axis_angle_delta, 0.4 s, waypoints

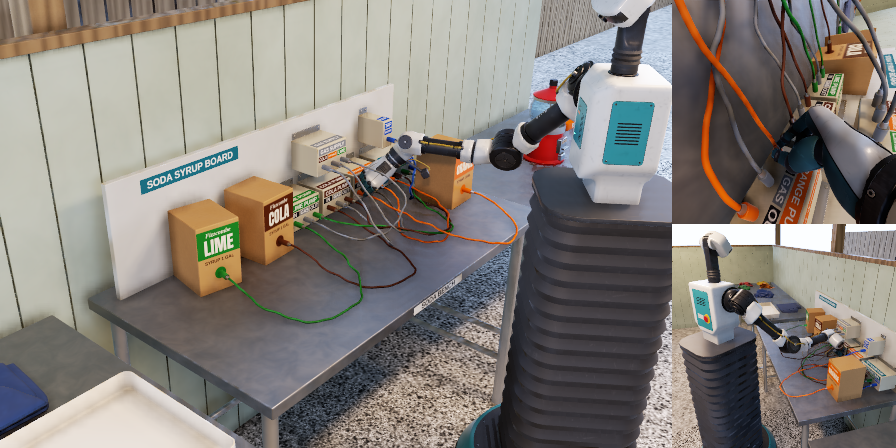R 595 -465 66, 45 -46 -77, 55 82 -17, 0, tips 19 37 124, 17 55 126, 6 44 68, -10 41 60, -22 40 54. Base. Camera 506 1775 1053, 8 -89 -44, -100 -9 1

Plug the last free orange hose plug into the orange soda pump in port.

position: 1.0 -0.9 0.6; rotation: -0.69 -0.68 -0.24 1.5; gripper: 0.1; thumb: -0.3 0.9 -0.3; index: 0.1 -1.1 -0.4; middle: 0.0 0.0 0.0; ring: 0.0 0.0 0.0; little: 0.0 0.0 0.0
base: 0.0 0.0 0.0
